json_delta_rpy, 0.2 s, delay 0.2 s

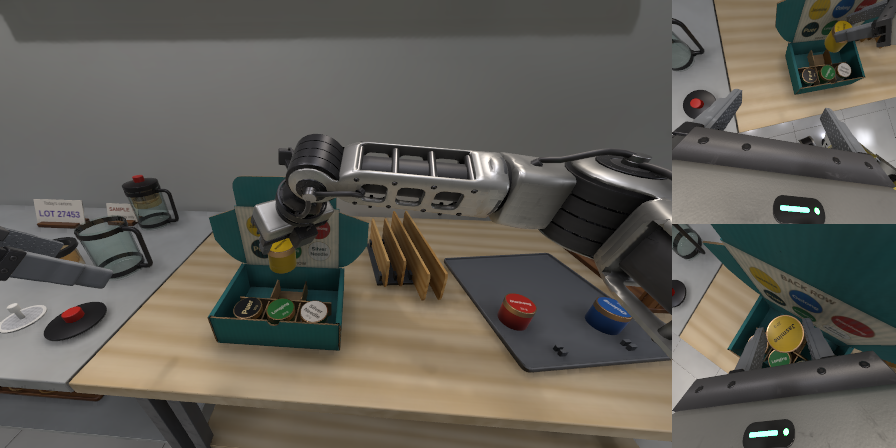R 519 76 166, 50 35 -79, 57 -82 0, 51. L 380 294 237, 55 -32 -77, -50 -86 0, 110. Base. Camera 131 -5 418, 87 -5 -49, -5 -100 0

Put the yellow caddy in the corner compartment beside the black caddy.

{"right": {"position": {"x": 2.6, "y": 11.5, "z": -11.6}, "grip": 0.43}}
